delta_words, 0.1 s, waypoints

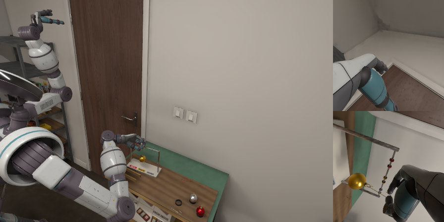R -93 779 1049, 91 25 -34, 35 -2 94, 0, tips 24 42 133, 27 69 136, 9 55 82. L -760 30 1434, 60 -12 79, 76 40 -51, 119, tips 21 14 152, 30 -130 154, 6 -130 154. Base. Camera 1016, 3 43 90, 100 -7 0

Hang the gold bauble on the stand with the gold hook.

R left 1 down 5 away 18 tipaway 0 open 1t501503499i500497499 L right 1 tipaway 0t500500500i500500500m500500500 B499499500
